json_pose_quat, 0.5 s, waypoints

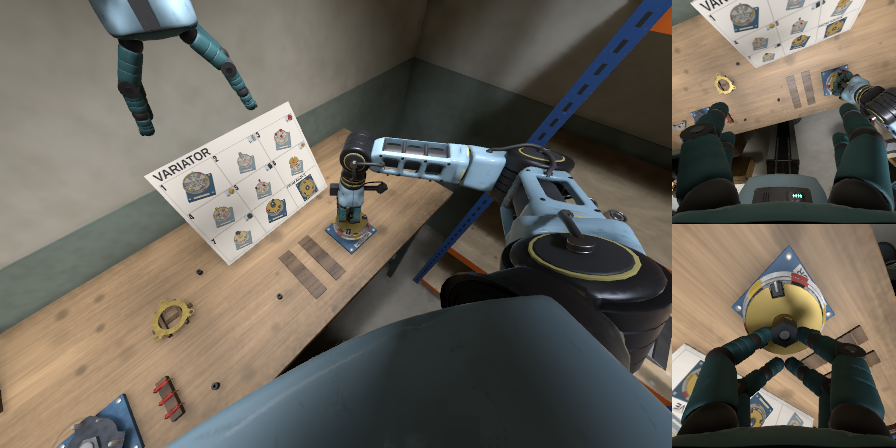R 443 -234 91, 3 7 -100, -92 39 0, 21, tips 19 -18 131, 19 19 131, -19 8 128, -19 -7 128. L 472 -4 454, 0 0 -100, 0 -100 0, 112, tips 19 66 131, 19 -66 131, -19 -66 131, -19 66 131. Base. Camera 117 -35 619, 49 -25 -83, -45 -89 0
{"right": {"position": [0.443, -0.234, 0.091], "rotation": [0.030, -0.553, 0.832, 0.021], "gripper": 0.021, "thumb": [0.019, -0.018, 0.131], "index": [0.019, 0.019, 0.131], "middle": [-0.019, 0.008, 0.128], "ring": [-0.019, -0.007, 0.128]}, "left": {"position": [0.472, -0.004, 0.454], "rotation": [0.001, -1.000, 0.000, 0.001], "gripper": 0.112, "thumb": [0.019, 0.066, 0.131], "index": [0.019, -0.066, 0.131], "middle": [-0.019, -0.066, 0.131], "ring": [-0.019, 0.066, 0.131]}, "base": [0.000, 0.000, 0.000]}

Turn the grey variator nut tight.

{"right": {"position": [0.454, -0.253, 0.091], "rotation": [0.039, 0.058, 0.998, -0.005], "gripper": 0.006, "thumb": [0.019, -0.013, 0.130], "index": [0.019, 0.010, 0.128], "middle": [-0.019, 0.011, 0.128], "ring": [-0.019, -0.011, 0.129]}, "left": {"rotation": [0.001, -1.000, 0.000, 0.000]}}
